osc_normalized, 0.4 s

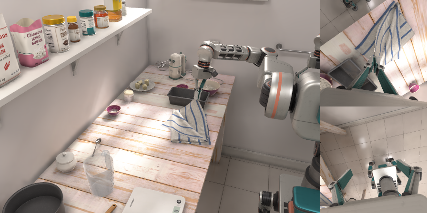R 489 74 996, 0 0 -100, 0 -100 0, 144. L 269 659 943, -13 10 -99, -70 69 16, 2. Camera -1096 384 1720, 80 29 -52, 34 -94 -1

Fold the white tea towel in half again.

[0.000, 0.000, 0.000, 0.000, 0.000, 0.000, -1.00, 0.188, -0.168, -0.455, 0.072, 0.054, 0.243, 0.95]
